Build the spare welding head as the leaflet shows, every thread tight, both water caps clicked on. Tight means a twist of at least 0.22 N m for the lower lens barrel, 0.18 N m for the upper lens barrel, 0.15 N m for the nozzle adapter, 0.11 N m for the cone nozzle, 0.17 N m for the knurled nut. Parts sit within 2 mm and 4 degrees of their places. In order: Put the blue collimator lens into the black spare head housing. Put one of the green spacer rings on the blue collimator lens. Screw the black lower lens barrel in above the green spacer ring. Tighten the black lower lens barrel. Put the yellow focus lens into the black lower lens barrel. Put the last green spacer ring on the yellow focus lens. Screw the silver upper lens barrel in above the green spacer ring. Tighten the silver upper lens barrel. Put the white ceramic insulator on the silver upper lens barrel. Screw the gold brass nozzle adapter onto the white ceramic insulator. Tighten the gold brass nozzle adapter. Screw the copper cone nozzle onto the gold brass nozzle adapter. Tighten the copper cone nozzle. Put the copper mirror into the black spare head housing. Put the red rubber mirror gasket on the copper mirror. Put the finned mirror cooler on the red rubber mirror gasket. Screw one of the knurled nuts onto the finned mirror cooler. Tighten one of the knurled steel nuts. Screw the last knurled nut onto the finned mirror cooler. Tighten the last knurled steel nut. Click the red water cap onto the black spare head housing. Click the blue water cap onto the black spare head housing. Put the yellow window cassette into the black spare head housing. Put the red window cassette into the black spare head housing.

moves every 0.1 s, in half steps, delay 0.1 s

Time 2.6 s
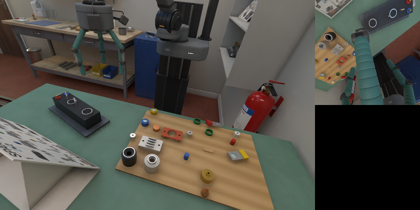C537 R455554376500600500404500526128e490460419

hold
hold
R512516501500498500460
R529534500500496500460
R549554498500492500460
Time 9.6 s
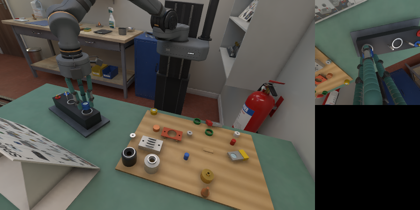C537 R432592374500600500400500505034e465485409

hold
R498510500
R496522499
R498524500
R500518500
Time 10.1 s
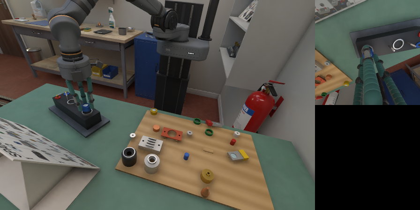C537 R431595374500600500400500505034e465486409

R500514500
R500512500
R500512500
R500510500
R500506500
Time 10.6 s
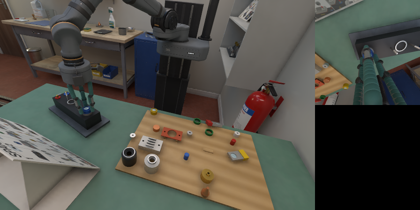C537 R431599374500600500400500505034e464489408

hold
hold
R500502500500500500513
hold
hold
hold
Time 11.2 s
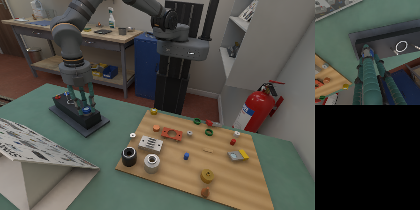C537 R431599374500600500400500505043e464489407

hold
R500500500
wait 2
R500480500
R502460500500500500521
R515448499
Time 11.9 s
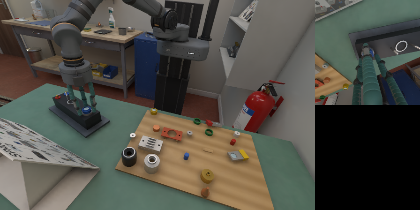C537 R431598374500600500400500505048e464488408

R533448499
R562456495
R589468494
R604478493
R608486494502500498500
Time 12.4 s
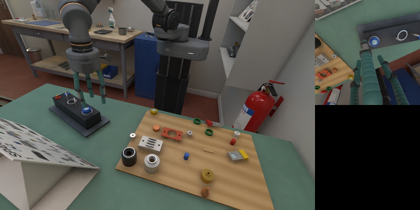C537 R444586373500600499400500505069e475476409

R605494496
R605498496
R606500494
R608502494
R606506494
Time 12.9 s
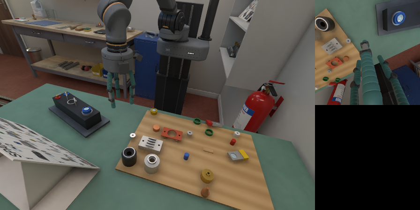C537 R473584372500600500400500505069e494467407

R606508494
R608510494
R606512494
R606514494e575500483
R606514494
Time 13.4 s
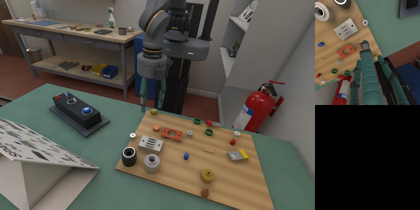C537 R501586371500600500400500505069e512465404

R608516494
R606518494
R603522495
R601524495
R604526493
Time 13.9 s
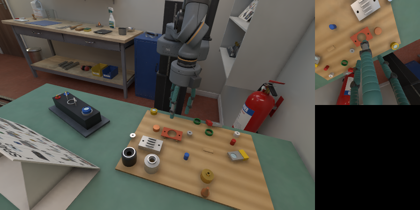C537 R530591370500600500400500505069e533467399

R603528495
R601532495
R599538495
R591546495
R579550494
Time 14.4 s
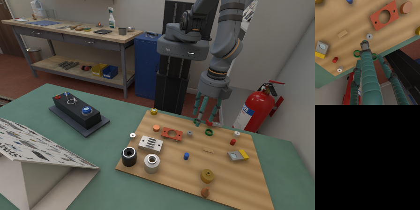C537 R557600368500600501400500505069e553473395

R552546497
R527538498
R508520500
R502506500
hold
